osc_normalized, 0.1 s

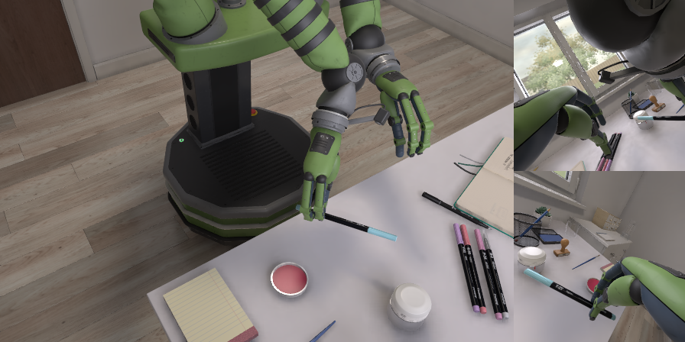R 746 -267 83, 18 -10 -98, 45 -87 18, 7, tips 15 29 146, 22 51 143, 6 51 143. L 760 -80 157, 64 -17 -75, -72 19 -66, 35, tips 15 -16 147, 23 -66 144, 6 -66 143. Camera 1124 -649 713, -59 38 -71, 54 84 0

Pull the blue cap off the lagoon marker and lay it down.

[-0.009, -0.001, 0.011, -0.032, -0.015, 0.104, 1.00, 0.000, 0.000, 0.000, 0.000, 0.000, 0.000, 0.000, 0.000, 0.000, -0.006, -0.022, -0.014, 0.000, 0.000, 0.000, 0.39, 0.000, 0.000, 0.000, 0.000, 0.000, 0.000, 0.000, 0.000, 0.000]
